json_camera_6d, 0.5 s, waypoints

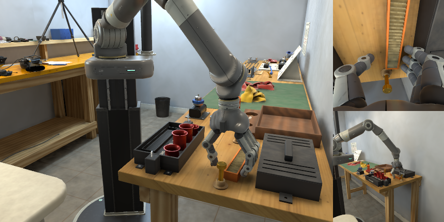R 196 159 822, 8 96 26, 86 6 -50, 78, tips 0 -51 175, 30 49 178, 0 50 178, -30 50 179. Base. Camera 440, 0 -95 -30
{"arm": {"position": [0.196, 0.159, 0.822], "rotation": [0.500, -0.266, 0.824, 0.862, 0.064, -0.503], "gripper": 0.078, "thumb": [0.000, -0.051, 0.175], "index": [0.030, 0.049, 0.178], "middle": [0.000, 0.050, 0.178], "ring": [-0.030, 0.050, 0.179]}, "base": [0.000, 0.000, 0.000]}

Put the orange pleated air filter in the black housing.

{"arm": {"position": [0.196, 0.161, 0.821], "rotation": [0.501, -0.266, 0.824, 0.862, 0.061, -0.504], "gripper": 0.067, "thumb": [0.000, -0.044, 0.175], "index": [0.030, 0.042, 0.178], "middle": [0.000, 0.042, 0.178], "ring": [-0.030, 0.042, 0.178]}, "base": [0.000, 0.000, 0.000]}
